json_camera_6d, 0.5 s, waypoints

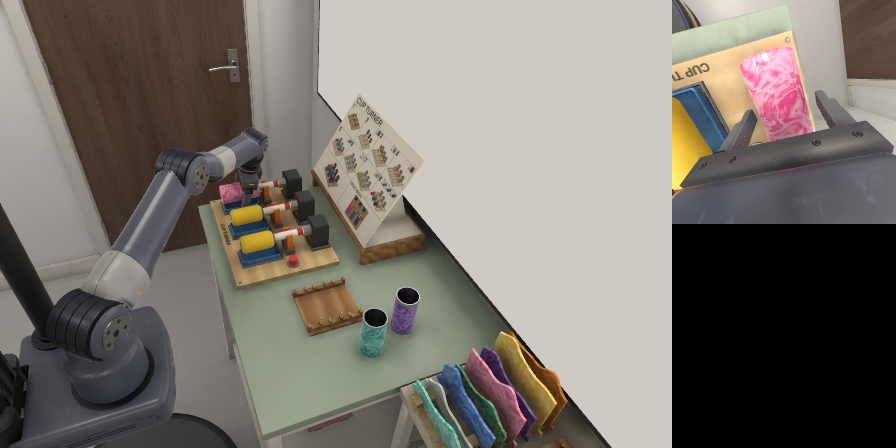R -304 -100 1505, -30 60 74, -34 -79 51, 86. Base. Camera 977, 5 -76 -65
{"arm": {"position": [-0.304, -0.100, 1.505], "rotation": [-0.891, 0.095, -0.444, -0.337, -0.793, 0.507], "gripper": 0.086}, "base": [0.000, 0.000, 0.000]}

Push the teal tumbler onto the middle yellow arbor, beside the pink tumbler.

{"arm": {"position": [-0.292, -0.136, 1.459], "rotation": [-0.908, 0.092, -0.408, -0.319, -0.784, 0.533], "gripper": 0.086}, "base": [0.000, 0.000, 0.000]}
